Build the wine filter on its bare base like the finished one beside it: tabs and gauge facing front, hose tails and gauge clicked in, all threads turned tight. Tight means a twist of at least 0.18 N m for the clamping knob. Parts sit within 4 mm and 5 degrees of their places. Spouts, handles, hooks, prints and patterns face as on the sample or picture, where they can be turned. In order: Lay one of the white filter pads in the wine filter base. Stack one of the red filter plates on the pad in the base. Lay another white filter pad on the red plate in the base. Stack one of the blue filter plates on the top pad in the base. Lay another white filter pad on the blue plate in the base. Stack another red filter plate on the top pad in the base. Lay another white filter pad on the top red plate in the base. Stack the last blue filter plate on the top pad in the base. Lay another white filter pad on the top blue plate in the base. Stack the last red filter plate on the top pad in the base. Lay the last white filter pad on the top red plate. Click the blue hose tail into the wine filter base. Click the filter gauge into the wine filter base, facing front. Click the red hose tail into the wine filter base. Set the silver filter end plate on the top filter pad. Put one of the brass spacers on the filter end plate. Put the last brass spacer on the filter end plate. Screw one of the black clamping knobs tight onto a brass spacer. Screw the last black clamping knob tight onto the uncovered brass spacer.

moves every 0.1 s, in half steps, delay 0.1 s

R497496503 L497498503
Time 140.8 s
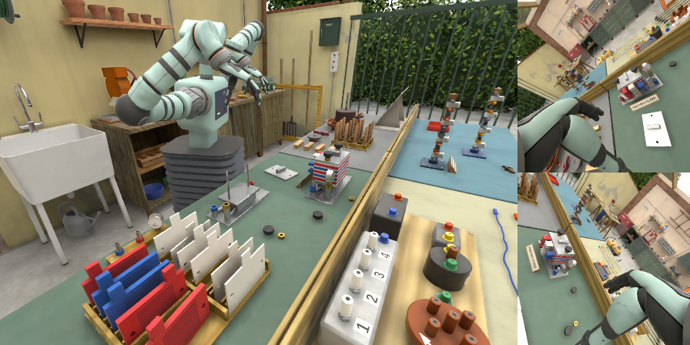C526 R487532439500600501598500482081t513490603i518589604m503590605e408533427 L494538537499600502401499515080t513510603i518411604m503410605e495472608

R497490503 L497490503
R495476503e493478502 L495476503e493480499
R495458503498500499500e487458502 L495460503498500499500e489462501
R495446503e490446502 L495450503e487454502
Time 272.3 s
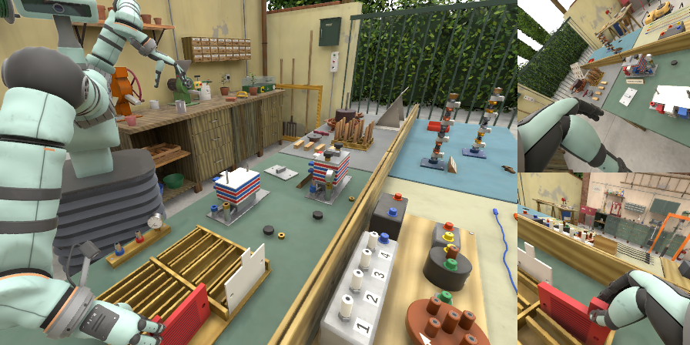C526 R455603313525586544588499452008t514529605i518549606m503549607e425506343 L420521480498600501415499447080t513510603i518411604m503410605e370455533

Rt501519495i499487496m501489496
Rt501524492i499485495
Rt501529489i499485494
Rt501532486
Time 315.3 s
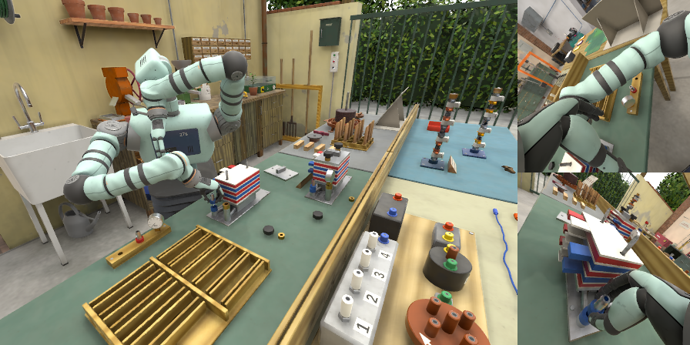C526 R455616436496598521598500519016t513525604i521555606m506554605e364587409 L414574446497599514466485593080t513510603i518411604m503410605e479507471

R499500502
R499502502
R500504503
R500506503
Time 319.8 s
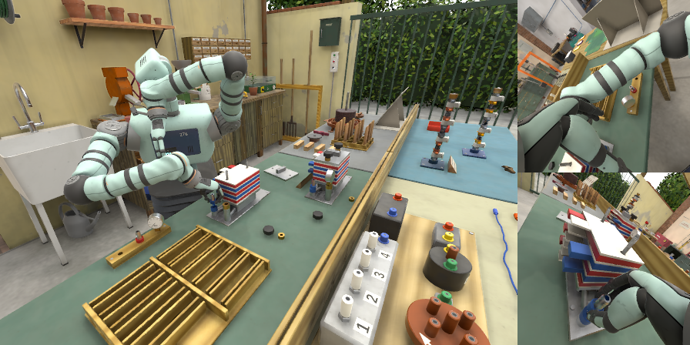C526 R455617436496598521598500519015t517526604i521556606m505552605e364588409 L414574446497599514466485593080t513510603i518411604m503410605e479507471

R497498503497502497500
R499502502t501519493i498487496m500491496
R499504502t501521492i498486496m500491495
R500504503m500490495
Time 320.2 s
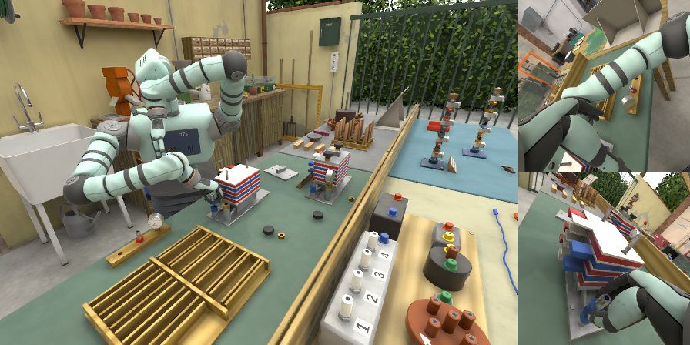C526 R455617436497598520598499518015t517526604i520556606m505552605e363588409 L414574446497599514466485593080t513510603i518411604m503410605e479507471

R500504503
hold
Rt500520492m500491495
R499502502
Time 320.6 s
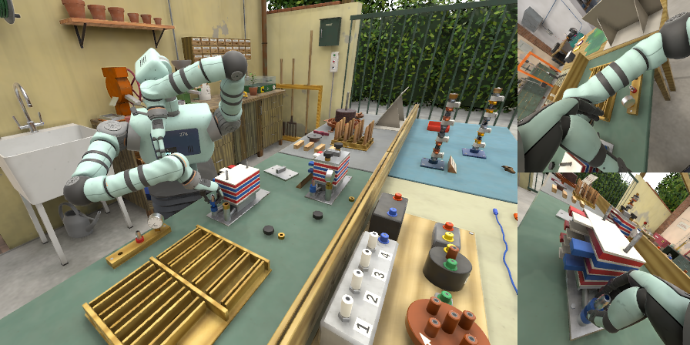C526 R455618436497598520598499518015t517526604i520556606m505552605e363589409 L414574446497599514466486593080t513510603i518411604m503410605e479507471

hold
hold
R500498503t500522491i498485495m500489495
R500494503
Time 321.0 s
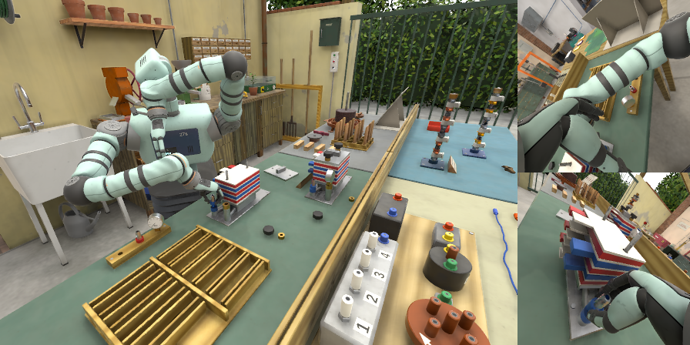C526 R455618436497598520598499518015t517527604i521556606m505553605e363589409 L414574446497599514466485593080t513510603i518411604m503410605e479507471

R500490503t500523491
R499488502
R497490503t500522491i497486495
Rt500521492i497487496m499489495
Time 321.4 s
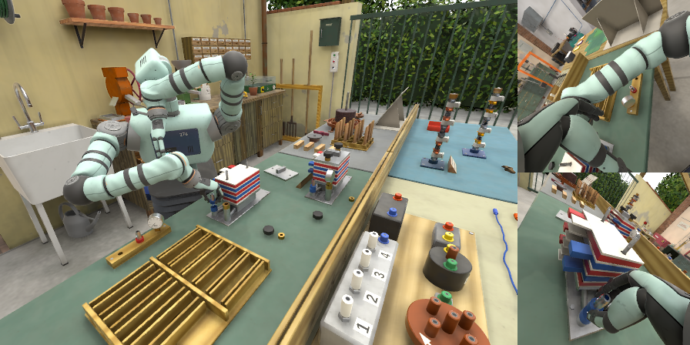C526 R455617436497598520598499518015t517527604i521556606m505553605e363588409 L414574446497599514466485593080t513510603i518411604m503410605e479507471

Rt500520492m499490495
R502498501t500519493
hold
hold
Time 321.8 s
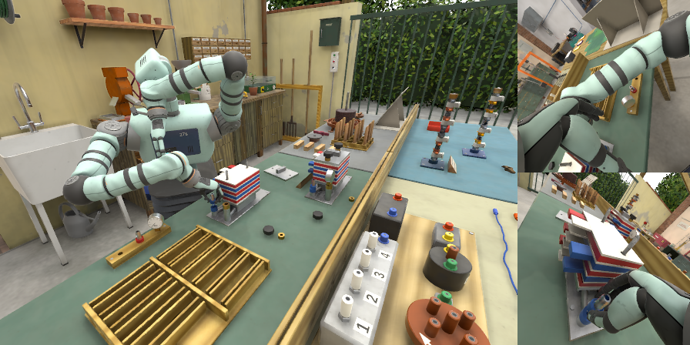C526 R455616436497598520598499518015t516527604i521556606m504553605e363588409 L414574446497599514466485593080t513510603i518411604m503410605e479507471

R500500503
R500502503t501520492
R499504502
R499504502
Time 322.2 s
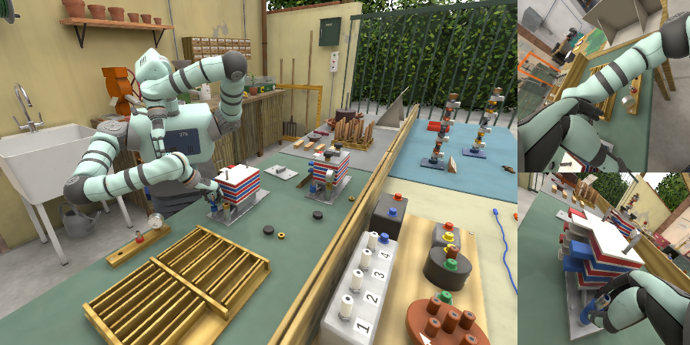C526 R455617436497598520598499518015t516527604i521556606m504553605e363588409 L414574446497599514466485593080t513510603i518411604m503410605e479507471

R500504503t501521492i498486496m500489495
R500502503
hold
hold
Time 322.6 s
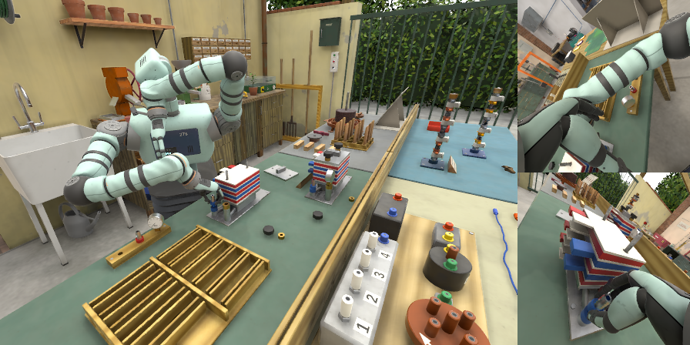C526 R455618436497598520598499518015t516527604i522555606m504552605e363589410 L414574446497599514466486593080t513510603i518411604m503410605e479507471

R499498502
R499494502
R500490503t501520492i497487496m500490495
R500488503
Rt501519493i497488496
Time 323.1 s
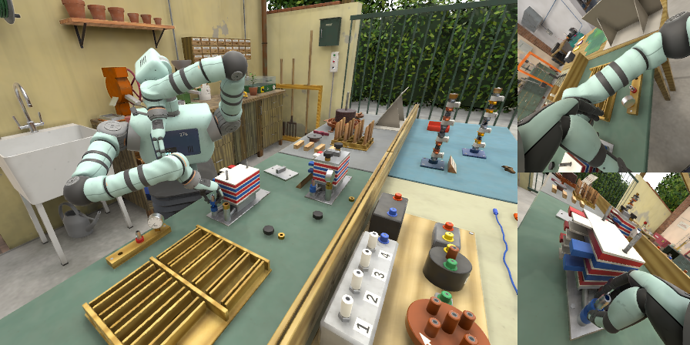C526 R455617436497598520598499518015t516527604i522556606m504553605e363588409 L414574446497599514466485593080t513510603i518411604m503410605e479507471

hold
hold
R497498503
R496498505498500499500t501521492i497486496
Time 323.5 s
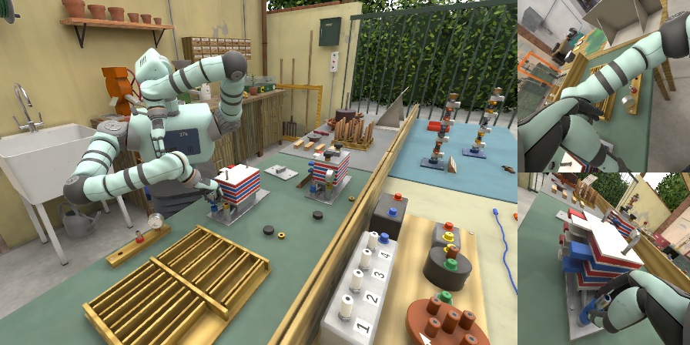C526 R455617436497598520598499518015t517527604i521556606m504552605e363588409 L414574446497599514466486593080t513510603i518411604m503410605e479507471

R499500504
R500504503
R499506502
R499504502
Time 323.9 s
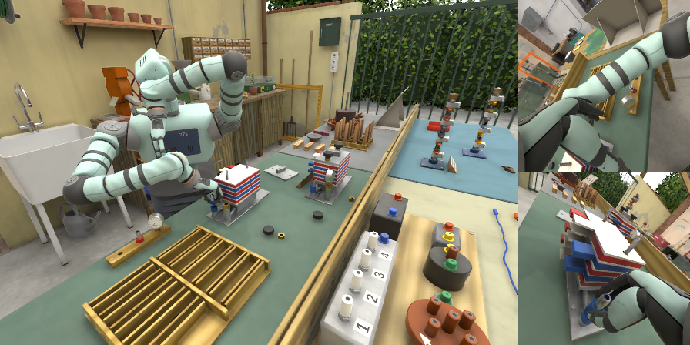C526 R455618436498598519598499518015t517527604i521556606m504552605e363589409 L414574446497599514466485593080t513510603i518411604m503410605e479507471

hold
R500502503
Rt500520492
hold
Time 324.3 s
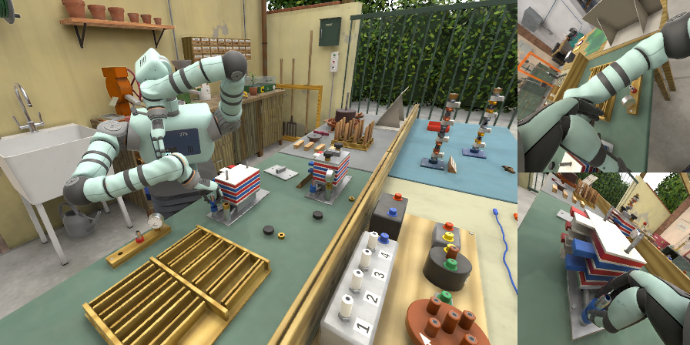C526 R455618436498598519598498518015t517527604i521556606m504552605e363589410 L414574446497599514466486593080t513510603i518411604m503410605e479507471

hold
R499498502
R499494502
R500490500
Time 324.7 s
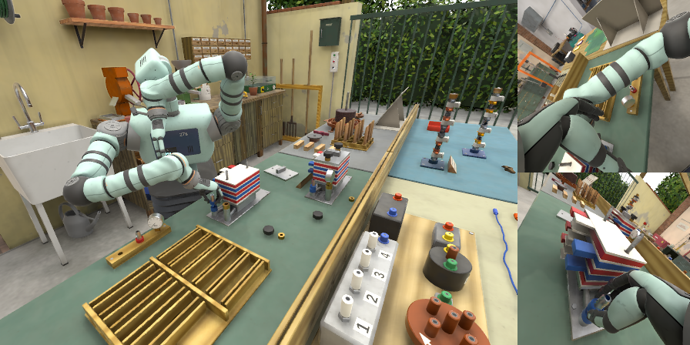C526 R455618436498598519598499518015t517527604i521556606m504552605e363589409 L414574446497599514466485593080t513510603i518411604m503410605e479507471

R502488501
R500492503
hold
hold
R500498500503500500500
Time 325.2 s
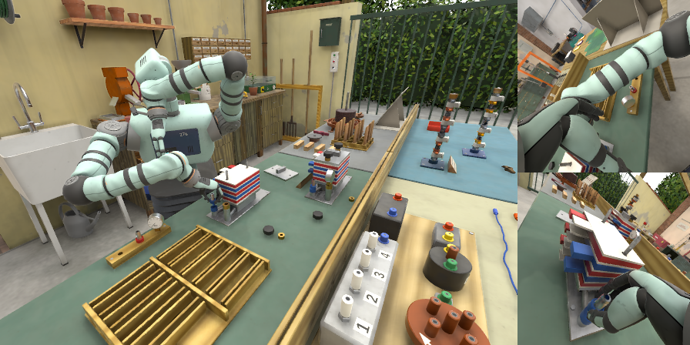C526 R455617436498598519598499518015t517527604i521556606m504552605e363588409 L414574446497599514466486593080t513510603i518411604m503410605e479507471

R500498497507500498500
R498500499
R499504502
R500506503
